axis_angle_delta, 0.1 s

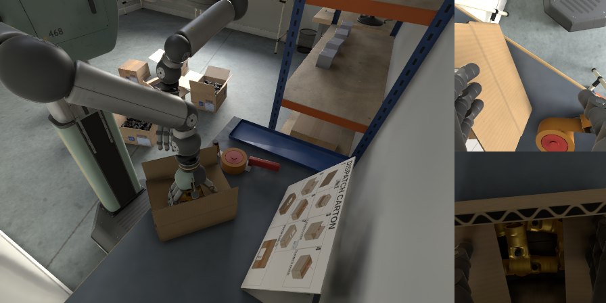R 547 -34 110, 10 -9 -99, -57 -82 2, 126, tips 0 -76 144, 23 74 147, 0 74 147, -23 73 147. L 349 83 188, 11 -24 -97, -50 83 -26, 111, tips 0 65 145, 23 -63 147, 0 -63 147, -23 -63 146. Base. Camera 860 -329 776, -38 58 -72, 82 58 4

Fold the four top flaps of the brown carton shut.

right position: 0.0 -0.3 -0.3; rotation: -0.97 -0.25 0.01 0.4; gripper: 12.6; thumb: 0.0 0.2 0.1; index: 0.0 0.0 0.0; middle: 0.0 -0.1 0.0; ring: 0.0 -0.2 0.1
left position: 0.1 -0.3 -0.9; rotation: 0.66 -0.29 0.69 2.5; gripper: 11.1; thumb: 0.0 0.0 0.0; index: 0.0 0.0 0.0; middle: 0.0 0.0 0.0
base: 0.0 0.0 0.0
